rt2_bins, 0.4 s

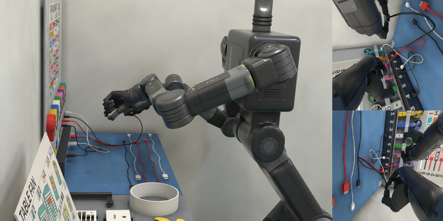R 406 -304 125, 44 -63 -64, 82 58 0, 6, tips 17 33 106, 18 60 107, 7 46 62, -10 44 56, -22 42 51. L 505 -160 145, 74 20 -65, -26 97 0, 14, tips 17 -26 107, 17 -67 107, 6 -44 74, -10 -40 66, -22 -39 60. Base. Camera 546 1598 601, -15 -96 -23, -99 14 6

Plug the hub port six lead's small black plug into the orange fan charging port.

0 159 157 122 128 128 184 255 128 130 126 129 127 127 128 128 128 128 128 128 128 128 128 110 195 127 128 128 184 216 128 128 128 128 128 128 128 128 128 128 128 128 128 128 128 128 128 128
